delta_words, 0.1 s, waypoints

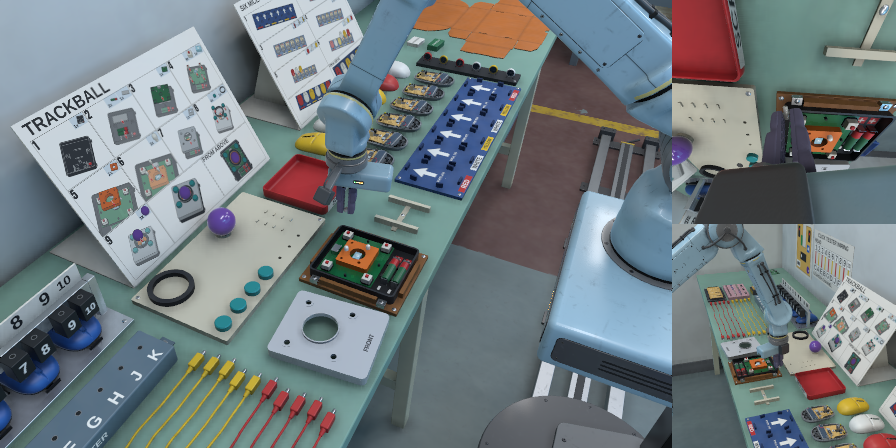R 15 618 780, -3 100 1, 98 3 -18, 7. Camera 680, 0 65 76, 100 0 0

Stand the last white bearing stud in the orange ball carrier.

R right 10 up 7 near 47 tipnear 27 cw 5 tipleft 8 close 2
